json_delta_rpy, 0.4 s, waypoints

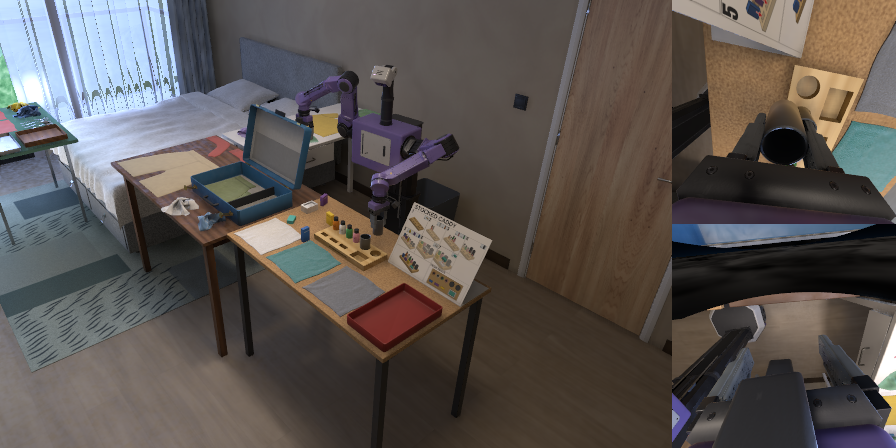R 179 -485 1111, 0 0 -100, 0 -100 0, 94. L 469 316 978, -1 0 -100, 99 -10 -1, 50. Base. Camera 2105 1611 2207, -62 -59 -51, -69 72 1

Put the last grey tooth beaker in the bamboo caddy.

{"right": {"position": {"x": -0.1, "y": -0.2, "z": -0.1}}, "left": {"position": {"x": 48.1, "y": 31.7, "z": -37.0}, "rotation": {"roll": 0.1, "pitch": -0.4, "yaw": 0.1}, "grip": 0.50}, "base": {"forward": 0.1, "left": 0.0, "turn_left": 0.0}}
